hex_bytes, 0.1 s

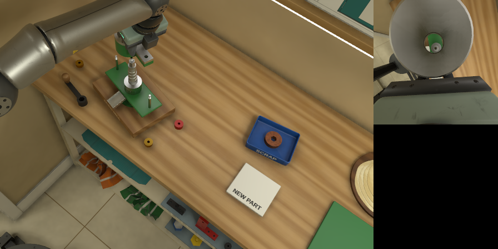R -56 746 641, -15 97 21, 82 0 57, 28. Base. Camera 1052, 8 87 49, 100 -10 0

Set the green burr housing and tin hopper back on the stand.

7C680586A8008037D4FFE800800800
